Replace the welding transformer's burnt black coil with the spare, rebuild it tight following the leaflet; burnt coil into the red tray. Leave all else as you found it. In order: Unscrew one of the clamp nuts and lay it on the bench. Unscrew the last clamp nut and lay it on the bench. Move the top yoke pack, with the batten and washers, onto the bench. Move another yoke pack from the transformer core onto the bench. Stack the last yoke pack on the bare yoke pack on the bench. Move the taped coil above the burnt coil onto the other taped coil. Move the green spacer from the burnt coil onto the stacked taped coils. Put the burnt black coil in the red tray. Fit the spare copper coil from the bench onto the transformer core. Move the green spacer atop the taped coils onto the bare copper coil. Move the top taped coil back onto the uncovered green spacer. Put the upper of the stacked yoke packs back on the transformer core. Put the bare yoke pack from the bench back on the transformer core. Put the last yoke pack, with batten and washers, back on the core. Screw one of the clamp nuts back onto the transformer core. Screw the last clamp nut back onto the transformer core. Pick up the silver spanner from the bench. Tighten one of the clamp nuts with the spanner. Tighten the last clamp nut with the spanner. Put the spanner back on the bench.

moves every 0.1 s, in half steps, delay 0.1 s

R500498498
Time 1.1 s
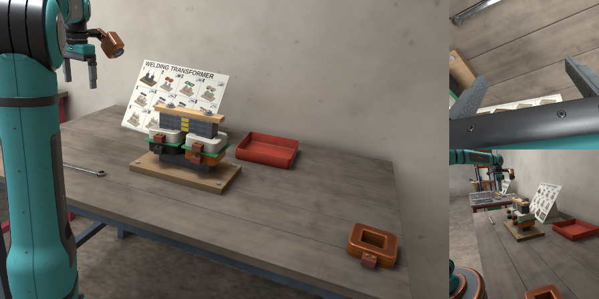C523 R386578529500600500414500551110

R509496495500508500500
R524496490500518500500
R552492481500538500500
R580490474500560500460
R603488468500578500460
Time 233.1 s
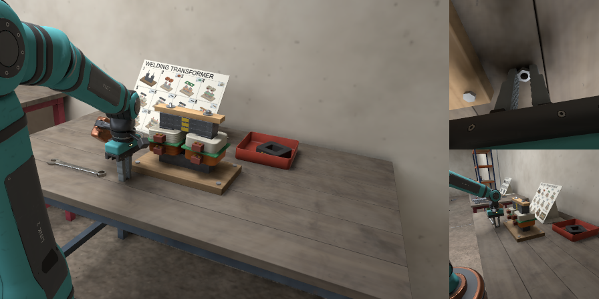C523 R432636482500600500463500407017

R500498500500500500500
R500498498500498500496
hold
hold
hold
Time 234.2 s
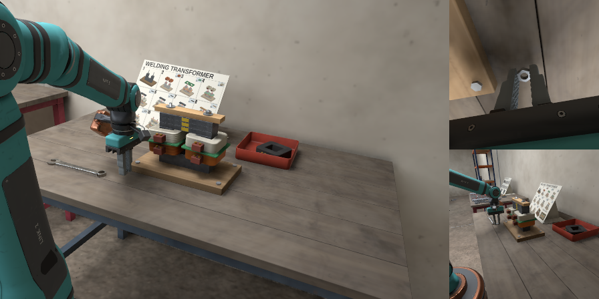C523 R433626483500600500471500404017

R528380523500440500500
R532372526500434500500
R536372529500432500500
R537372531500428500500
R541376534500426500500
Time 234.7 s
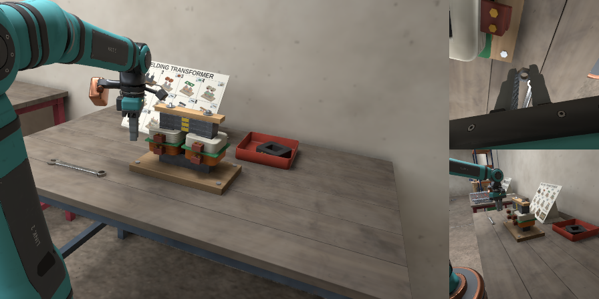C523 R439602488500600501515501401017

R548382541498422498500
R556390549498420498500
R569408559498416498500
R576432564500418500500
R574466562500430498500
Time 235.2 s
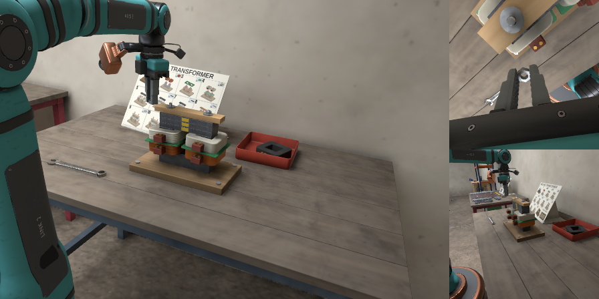C523 R451577499499600500570501428017

R564494554500446498500
R543518534500468498500
R523526518500484498500
R508520503
hold
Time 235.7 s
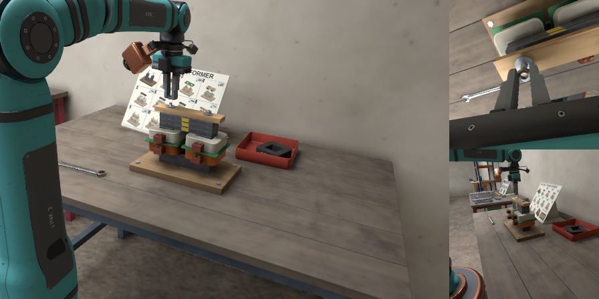C523 R462578508500600500589500454017

R500502498500500500500
hold
hold
hold
R498502500
R498510500
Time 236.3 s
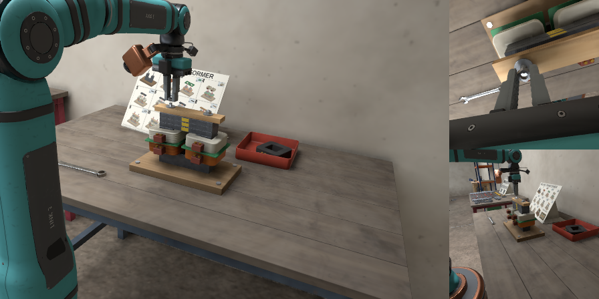C523 R462579508500600500589500454017

R498514500
R498512498
R498506498
hold
R500500498
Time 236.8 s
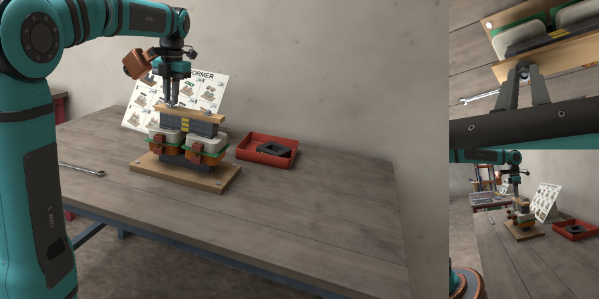C523 R462581508500600500589500454017

hold
hold
R500498498500544500500
R500498498500590500500
R500498498502624500500
R498498498502628500500
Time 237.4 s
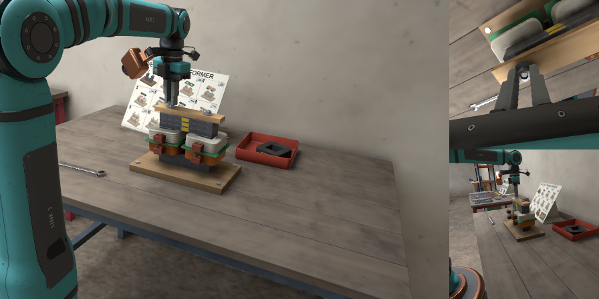C523 R462582508500600500576500435017

R498498498502628500500
R498498500502628500500
R498498500502628500500
R498498500502628500500
R498498500502628500500
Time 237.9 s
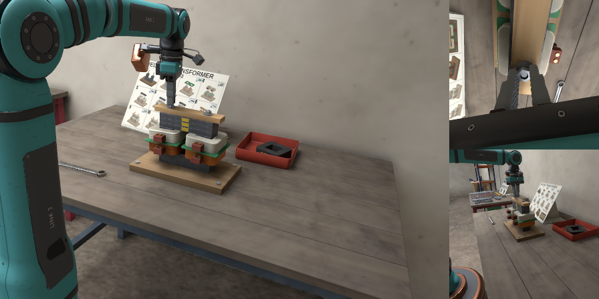C523 R462582508500600500486500401017

R500498500502630500500
R500498500502630498500
R500498502502630498500
R500498502502628498500
R500498502502628498500
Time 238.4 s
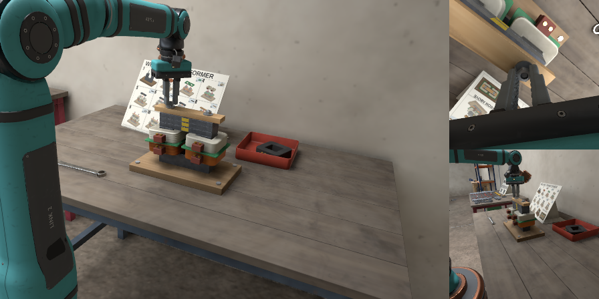C523 R462582508500600500405500469017

R500498502502628498500
R500498502500630498500
R500498502500630498500
R502498500500628498500
R502498500502628498500
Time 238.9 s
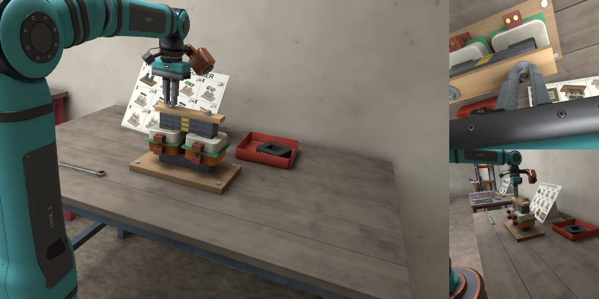C523 R462582508500600499423501564017

R502498500502628498500
R502498500500630498500
R502498500500630500500
R502498500500630500500
R502498500500628500500
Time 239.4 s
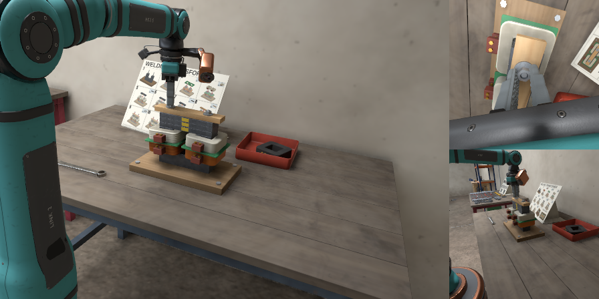C523 R462582508500600500503500600017

R502498500500628500500
R502498498500628500500
R502498498500630500500
R502498498500630500500
R500498498500628500500
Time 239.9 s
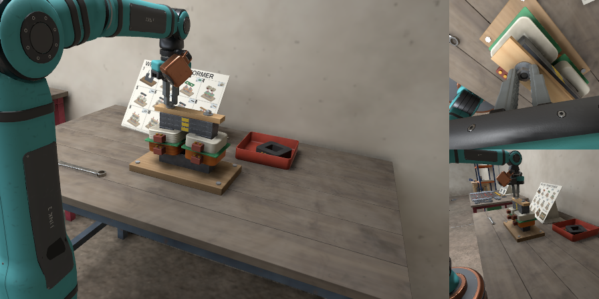C523 R462582508500600500591500542017

R500498498500600500500
R500498498500558500500
hold
hold
hold
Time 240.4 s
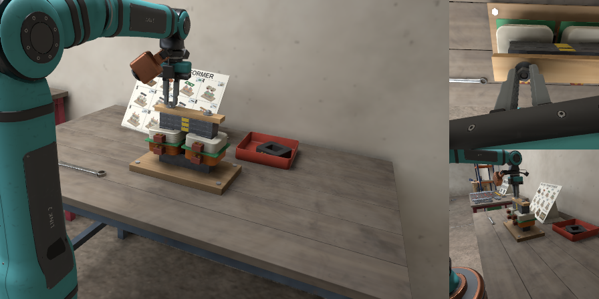C523 R462582508500600500599500488017

R500498498500500500510
R500498498500500500507
hold
R500498498500492500500
R500498498500454500500
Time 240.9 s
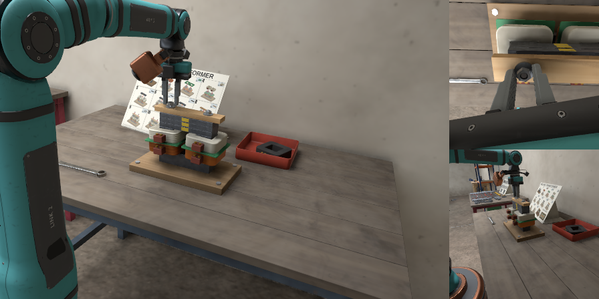C523 R462582508500600500599500489024

R500498498500410500500
R498496498500378500500
R498496498500368500500
R498498498500366500500
R500498498500366500500
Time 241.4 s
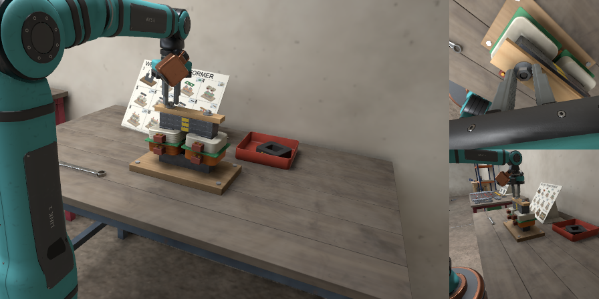C523 R462582508499600499574501567024

R500498498502366498500
R500498498502368498500
R498498498502368500500
R498498498500368500500
R500498498500366500500
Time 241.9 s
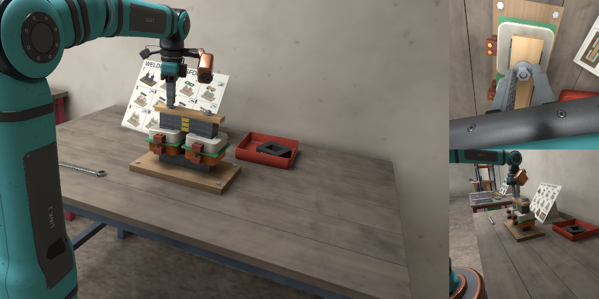C523 R462582508500600499490501599024

R500498498500366498500
R500496498500368500500
R498498498502368500500
R500498498502368500500
R501498496502366500500
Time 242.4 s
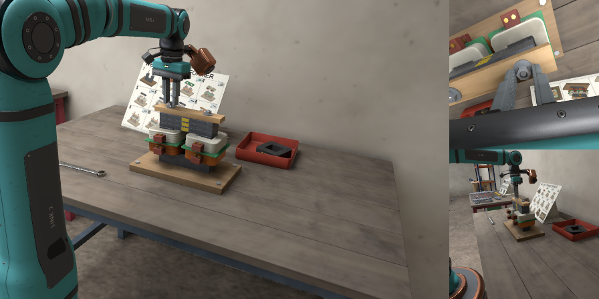C523 R462582509501600500405501532024

R500496498500366500500
R500498498500368500500
R500498498500368500500
R500498498500368502500
R498496498500366502500
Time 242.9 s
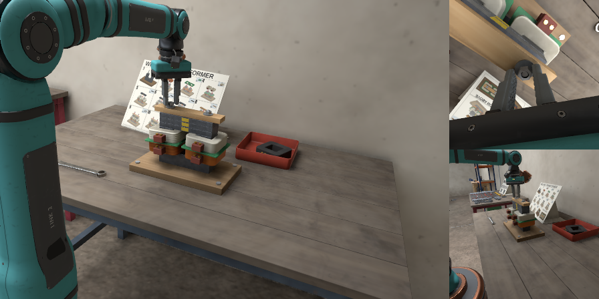C523 R462582508501600500424501434024

R498498498500368502500
R498498498500368500500
R500498498500368500500
R500498498500370500500
R500498498500404500500
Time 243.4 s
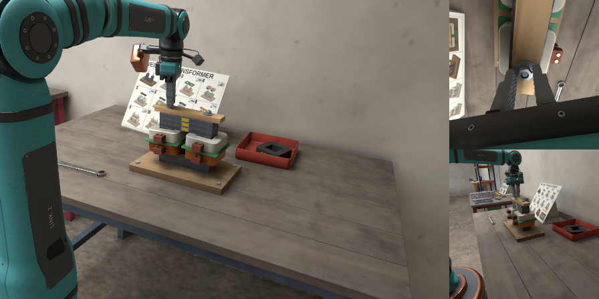C523 R462582509500600501518501402024

R500498498500448500489
hold
hold
hold
R500498500500506500500
R500498500500540500500
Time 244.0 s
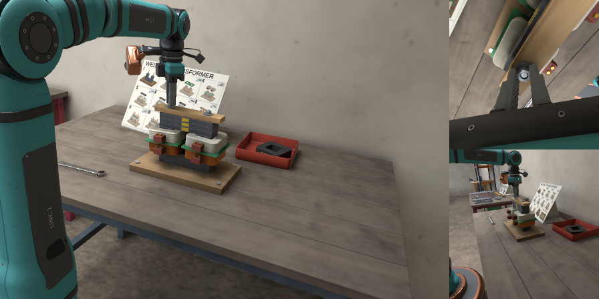C523 R462582508500600501540500408017

R500498500500584500500
R500498500500618500500
R500498500502632500500
R500498500502634500500
R500498500502636498500
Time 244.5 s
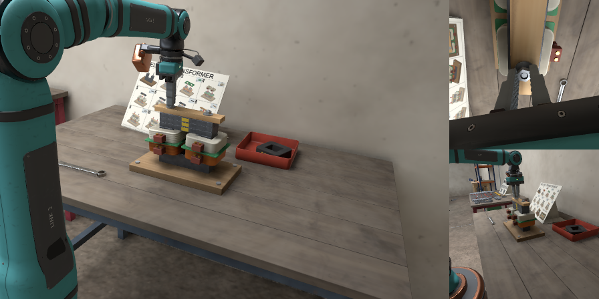C523 R462582508500600500470500405017

R500498500502636498500
R500498500502636498500
R500498500502634498500
R500498500500634498500
R500498502500634498500
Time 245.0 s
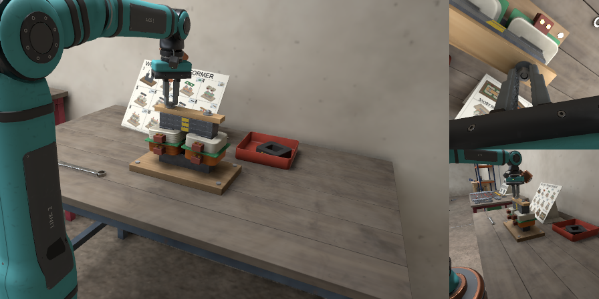C523 R462582508500600500405500467017

R500498502500636498500
R500498500500636498500
R502498500500636498500
R502498500500634498500
R502498500500634498500
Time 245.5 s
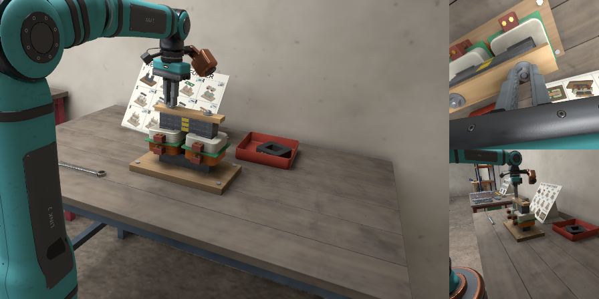C523 R462582508499600499431500572017

R502498500500636498500
R502498500500636498500
R502498500500636498500
R502498500500634498500
R502498500500634500500
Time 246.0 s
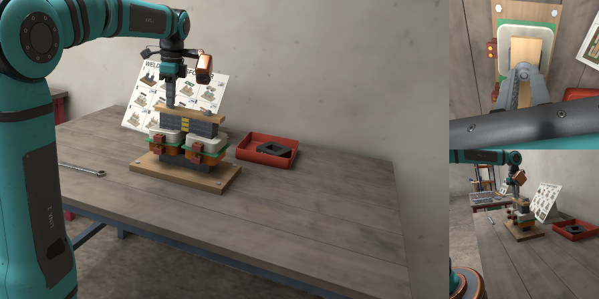C523 R462582508500600500528500596017

R502498498500634500500
R502498498500636500500
R500498498500636500500
R500498498500636500500
R500498498500606500500
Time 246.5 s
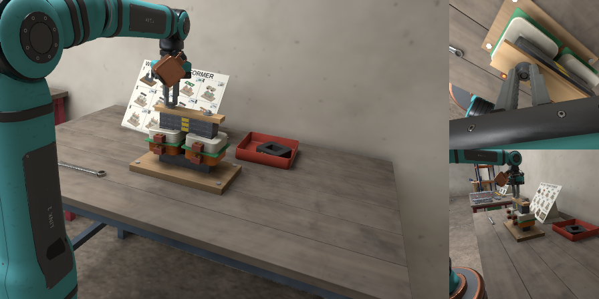C523 R462582508500600500597500525017

R500498498500560500500
R500498498500520500500
hold
hold
R500498498500500500510
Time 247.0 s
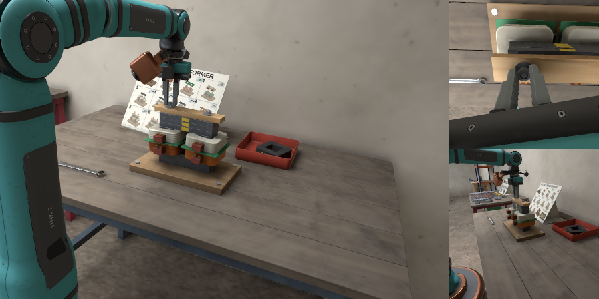C523 R462582508500600500599500488017

R500498498500500500507
hold
hold
R500496498500492500500
R500496498500454500500
R500498498500410500500
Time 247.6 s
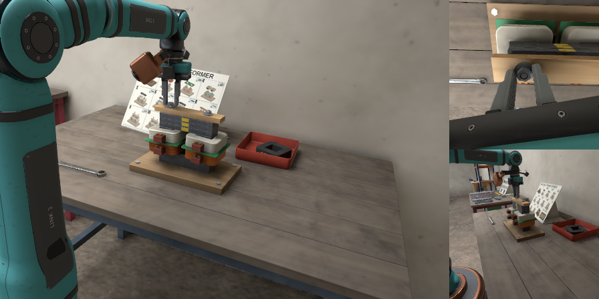C523 R462582508500600500600500491024

R498498498500378500500
R498498498500368500500
R498498498500366500500
R500498498500366500500
R500498498500368500500
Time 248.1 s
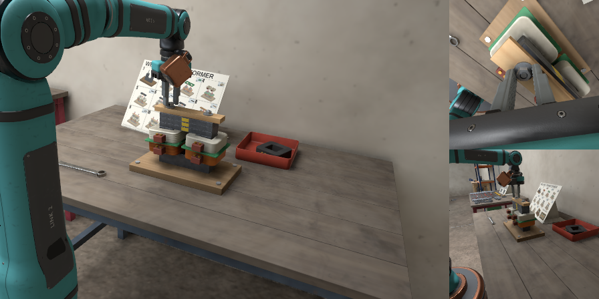C523 R462582508500600500574501567024

R500498498500368500500
R500498498500368500500
R500498498502366500500
R498496498502366500500
R498496498502366500500
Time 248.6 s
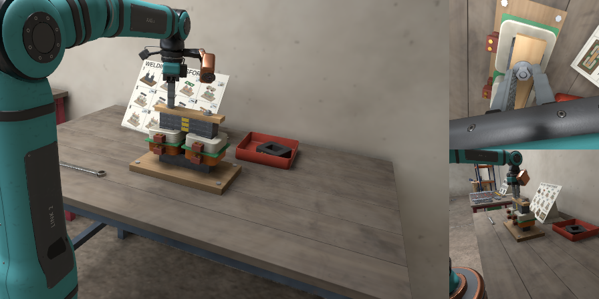C523 R462582509500600499479501598024

R498498498502368498500
R500498498502368500500
R500498498500368500500
R500498498500368500500
R500498498500368500500
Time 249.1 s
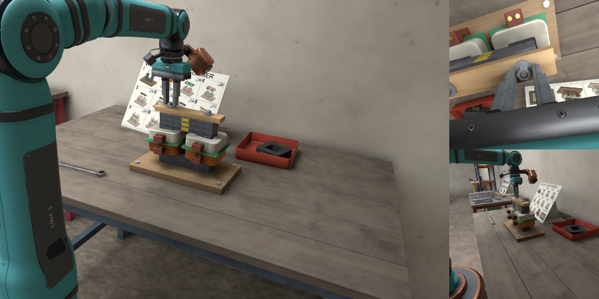C523 R462582508501600499402501522024

R500498498502368500500
R500496498500366500500
R500498498500366502500
R498498498500366502500
R500498498500368502500
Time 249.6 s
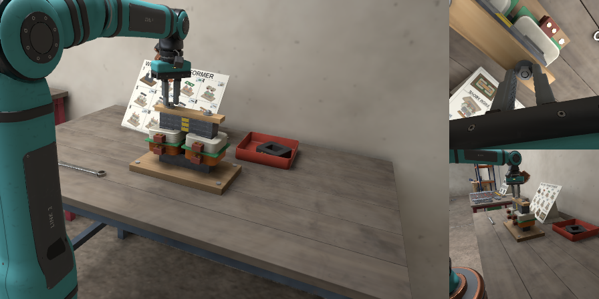C523 R462582509501600500432501427024

R498498498500368500500
R500498498500368500500
R498498498500370500500
R500498498500404500500
R500498498500450500489
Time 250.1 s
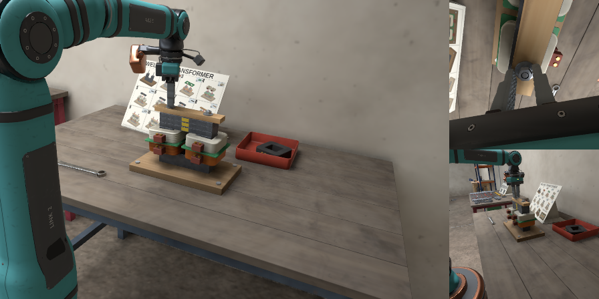C523 R462582509500600501518501402024

R500498498
hold
hold
R498496500500504500500
R498498500500538500500
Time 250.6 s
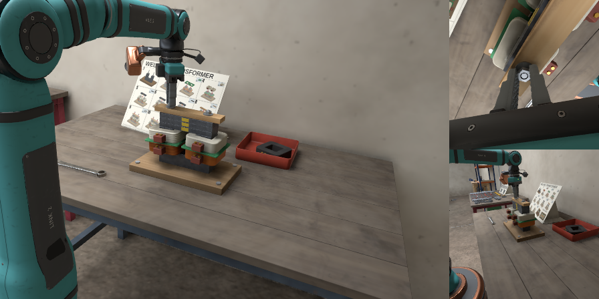C523 R462582508500600501539500408017

R498498500500582500500
R498498500500618500500
R498498500502632500500
R500498500502634500500
R500498500502636500500
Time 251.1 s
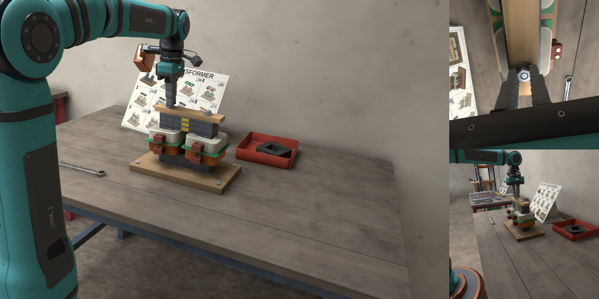C523 R462582508500600499470500405017

R500498500502634500500
R500498500502636498500
R500498502502634498500
R500498502502636498500
R500498502500634498500
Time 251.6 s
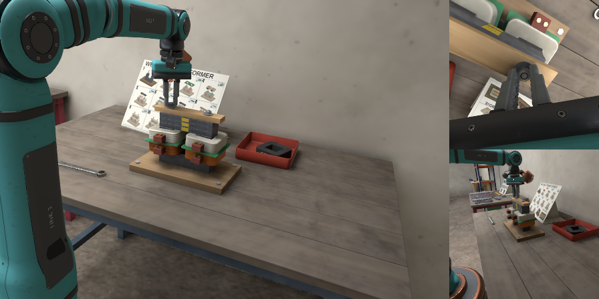C523 R462583508500600499403499477017

R500498502500636498500
R500498502500634498500
R502498500503636496500
R502498500501634496500
R502498500500636498500
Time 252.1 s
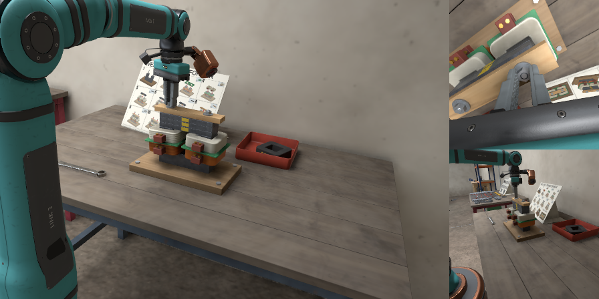C523 R462583508500600500439500579017

R502498500500634500500
R502498500500634498500
R502498500500634498500
R502498500500636498500
R502496500500636500500
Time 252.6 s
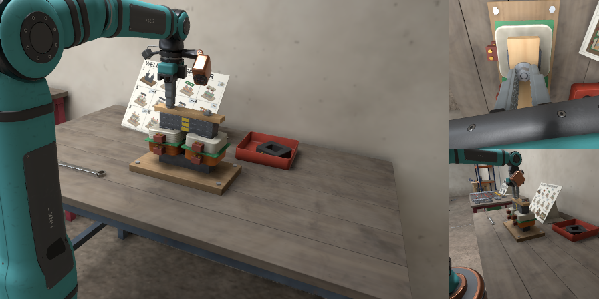C523 R462583508500600500537500593017

R502498500500636500500
R500498498500634500500
R500496498500634500500
R500496498500634500500
R500496498500606500500
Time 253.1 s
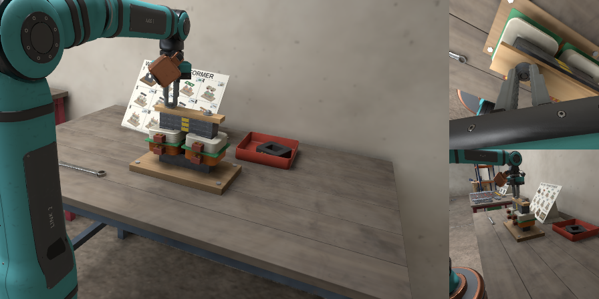C523 R462583508500600500597500525017

R500496498500560500500
R500496498502520500500
hold
hold
R500496498500500500500
